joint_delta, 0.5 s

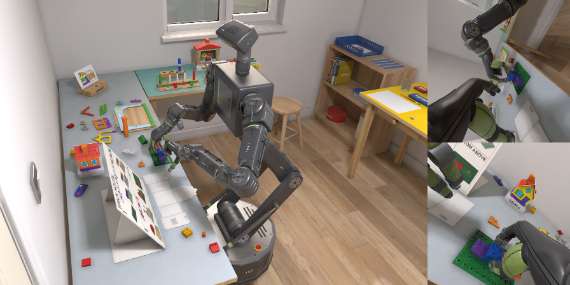R joints 0 24 -25 132 4 -88 32, 373 -156 51, 0 1 -100, 100 3 0, 26, tips 15 24 124, 23 65 126, 6 65 125, -10 43 56, -22 42 51. L joints 52 53 -83 127 43 -25 -18, 374 27 114, 50 -29 -82, 10 96 -27, 87, tips 15 4 124, 23 -97 126, 7 -98 125, -10 -40 66, -22 -39 60. Torso joints 395. Base. Camera 674 1317 1109, -31 -77 -56, -93 35 3

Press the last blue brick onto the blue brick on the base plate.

R493502500495497511501485t502520494i500490497m500491496r500500500l500500500 Lt500500500i500500500m500500500r500500500l500500500 B500500500
